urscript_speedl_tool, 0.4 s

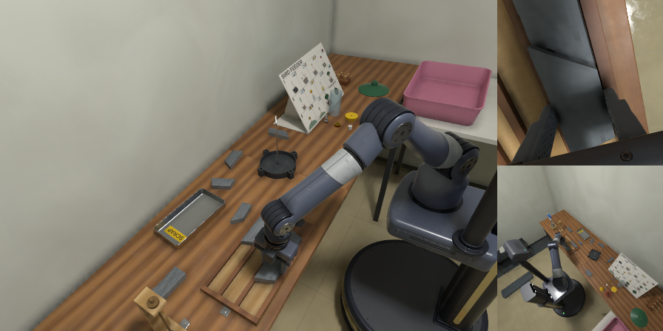R -4 822 519, -9 99 6, 83 10 -55, 52. Base. Camera 866, -6 64 76, 100 10 0

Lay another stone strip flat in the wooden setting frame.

speedl(in_tool([-0.001, 0.001, 0.018, -0.18, 0.01, -0.01]), a=5)
rq_move(157)
set_base([0.000, 0.000, 0.000])
